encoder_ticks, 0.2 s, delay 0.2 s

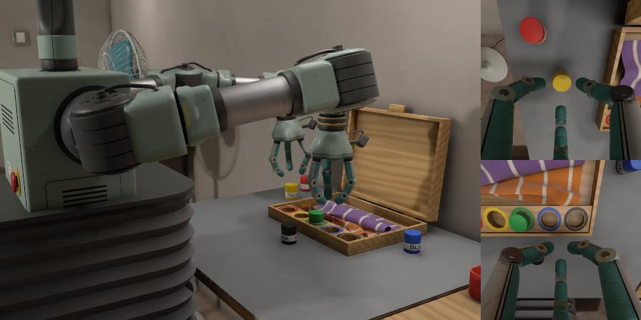R joints 102 19 -104 82 -107 98 -29, 556 -85 114, 0 0 -100, -50 -86 0, 24, tips 0 -20 146, 17 10 147, -17 10 146. L joints 94 21 -103 41 -109 96 -69, 692 255 87, 10 -1 -99, 50 -87 6, 50, tips 0 33 146, 28 -17 146, -29 -17 146. Torso joints 259. Base. Camera -166 -958 451, 48 85 -22, 87 -50 -1
3205,2269,862,2980,827,3159,1715,24,0,-20,146,17,10,147,-17,10,146,3118,2287,881,2515,802,3135,1258,50,0,33,146,28,-17,146,-29,-17,146,259,0,0,2048

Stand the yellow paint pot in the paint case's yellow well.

3188,2251,874,3054,807,3143,1817,50,0,-33,146,28,17,147,-28,16,146,3118,2286,881,2514,802,3135,1258,50,0,33,146,28,-17,146,-29,-17,146,259,0,0,2048
